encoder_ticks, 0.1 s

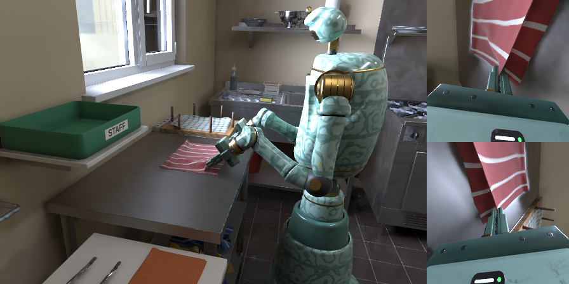R joints 6 1 -37 120 0 -92 -29, 454 -69 912, 77 0 -64, 64 -1 77, 2. L joints 4 18 -17 125 21 -83 -40, 481 215 910, 77 -1 -64, -64 0 -77, 2. Torso joints 361. Base. Camera 205 1318 1413, 22 -91 -34, -97 -24 3
2119,2056,1632,3409,2051,998,1713,2,2095,2258,1852,3466,2292,1104,1587,2,361,0,0,2048

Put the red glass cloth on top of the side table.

2109,2059,1628,3411,2045,1000,1717,0,2080,2262,1851,3469,2282,1116,1588,0,361,0,0,2048
